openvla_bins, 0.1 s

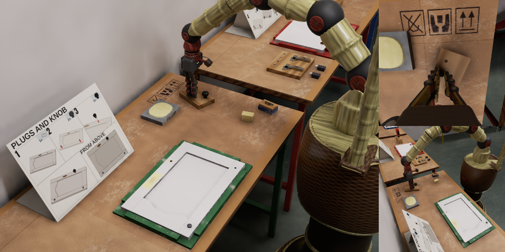R 17 -149 2117, 3 81 59, 52 -51 68, 12. Base. Camera 1189, -1 -80 -60

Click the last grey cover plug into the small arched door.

129 123 122 128 128 128 14 128 128 128
